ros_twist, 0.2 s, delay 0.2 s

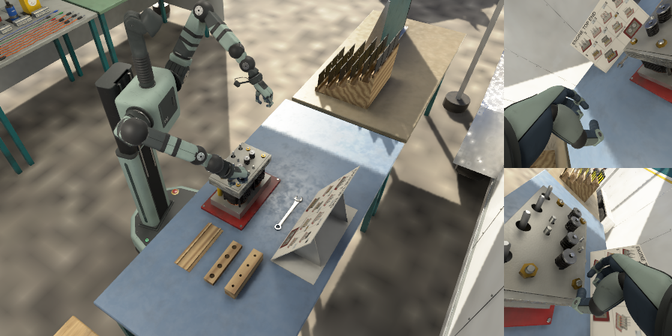R 522 -215 214, 0 0 -100, 70 71 0, 14, tips 14 21 91, 14 58 92, 5 36 62, -8 34 55. L 500 204 282, 0 0 -100, -96 29 0, 14, tips 14 -21 90, 14 -59 91, 5 -36 62, -8 -34 56. Base. Camera 907 -1174 1428, -22 64 -74, 95 31 -1

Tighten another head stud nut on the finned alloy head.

right_twist: {linear: {x: -0.007, y: 0.019, z: -0.051}, angular: {x: -0.02, y: 0.04, z: 0.14}}
right_gripper: {position: 0.014}
right_thumb: {thumb_x: 0.000, thumb_y: 0.000, thumb_z: 0.000}
right_index: {index_x: 0.000, index_y: 0.000, index_z: 0.000}
right_middle: {middle_x: 0.000, middle_y: 0.000, middle_z: 0.000}
right_ring: {ring_x: 0.000, ring_y: 0.000, ring_z: 0.000}
left_twist: {linear: {x: 0.000, y: 0.000, z: 0.000}, angular: {x: 0.00, y: 0.00, z: 0.00}}
left_gripper: {position: 0.014}
left_thumb: {thumb_x: 0.000, thumb_y: 0.000, thumb_z: 0.000}
left_index: {index_x: 0.000, index_y: 0.000, index_z: 0.000}
left_middle: {middle_x: 0.000, middle_y: 0.000, middle_z: 0.000}
left_ring: {ring_x: 0.000, ring_y: 0.000, ring_z: 0.000}
cmd_vel: {linear: {x: 0.000, y: 0.000}, angular: {z: 0.00}}
